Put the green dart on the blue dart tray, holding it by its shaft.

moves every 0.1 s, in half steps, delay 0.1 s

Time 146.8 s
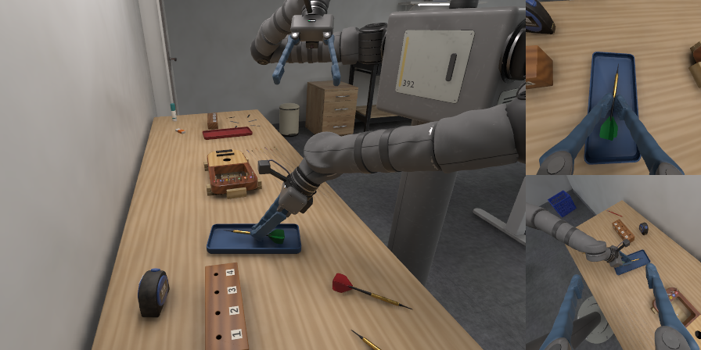C525 R524529439484575435403500524124e501518547 L494613406443581509515500599003e589529348

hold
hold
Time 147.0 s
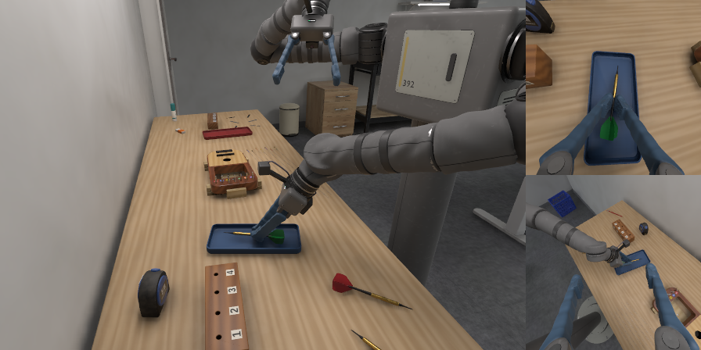C525 R524529439484575435403500524124e501518547 L494613406443581509515500599004e589529348

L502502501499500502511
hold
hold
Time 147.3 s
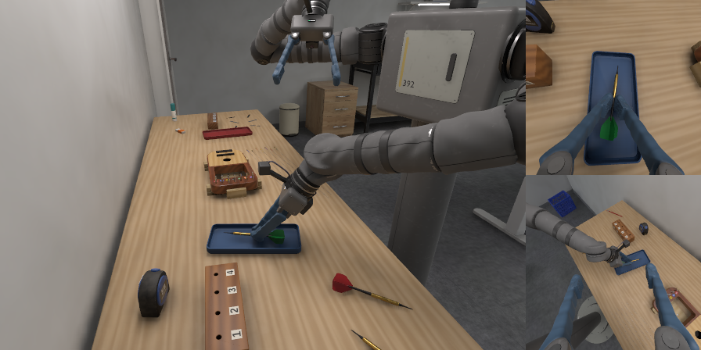C525 R524529439484575435403500524124e501518547 L494613407442581508515500599004e589529348

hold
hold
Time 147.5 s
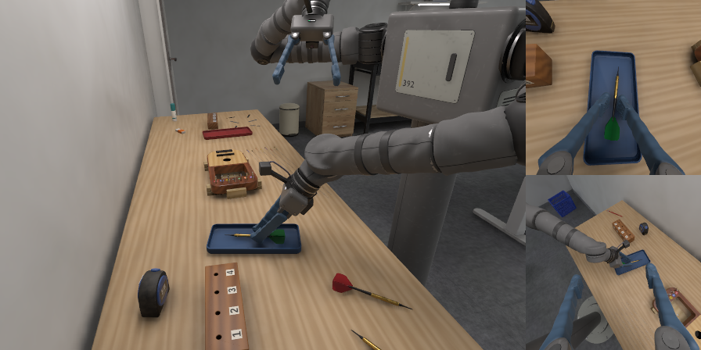C525 R524529439484575435403500524124e501518547 L495613407442581508515501599017e589529348

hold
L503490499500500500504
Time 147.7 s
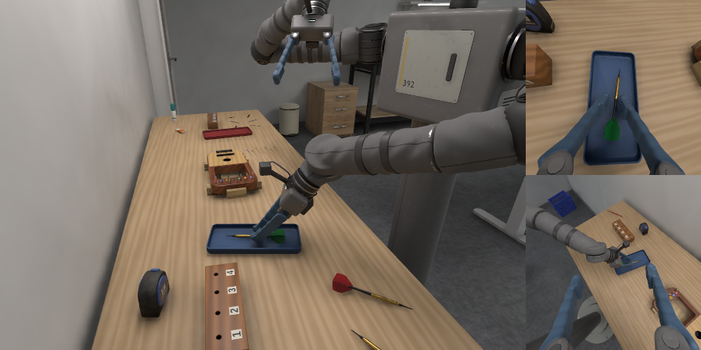C525 R524529439484575435403500524124e501518547 L494613407442581508515501599017e589529348

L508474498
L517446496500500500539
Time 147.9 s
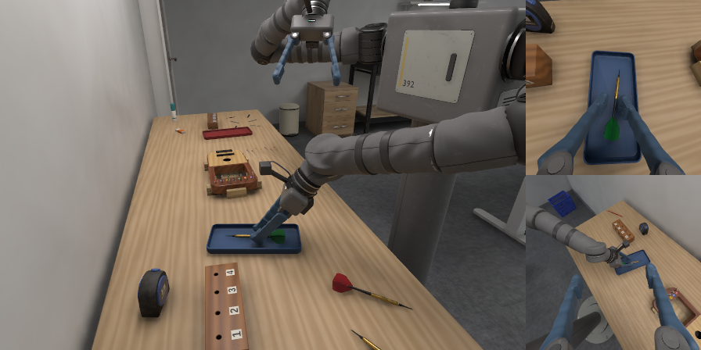C525 R524529439484575435403500524124e501518547 L495612407442581508515501599021e589528348

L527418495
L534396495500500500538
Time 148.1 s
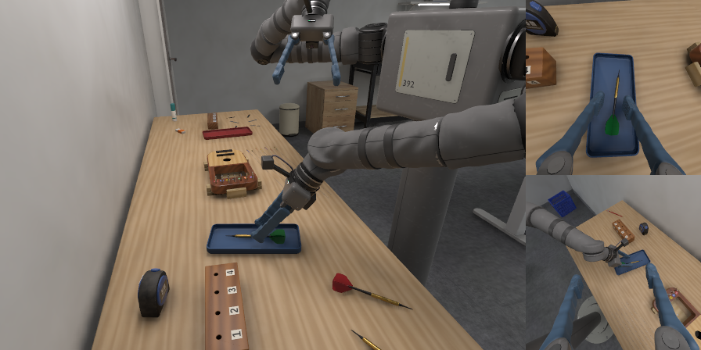C525 R524529439484575435403500524124e501518547 L497606406442581508515501599060e591524346

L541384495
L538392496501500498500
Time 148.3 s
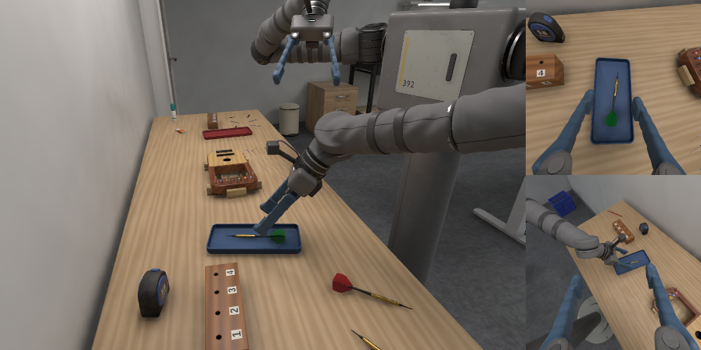C525 R524529439484575435403500524124e501518547 L500597406441581508515501599075e593518343

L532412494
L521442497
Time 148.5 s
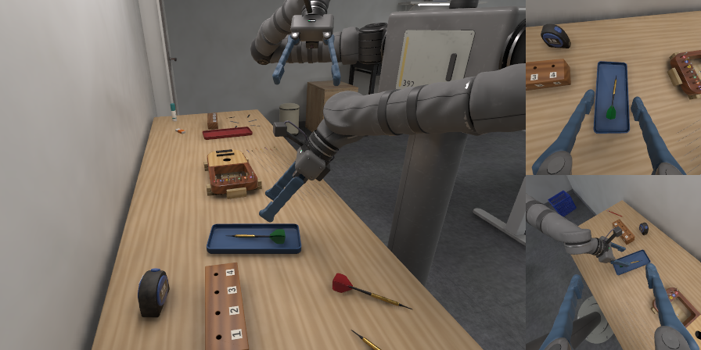C525 R524529439484575435403500524124e501518547 L503588405442581508514500599075e596512341

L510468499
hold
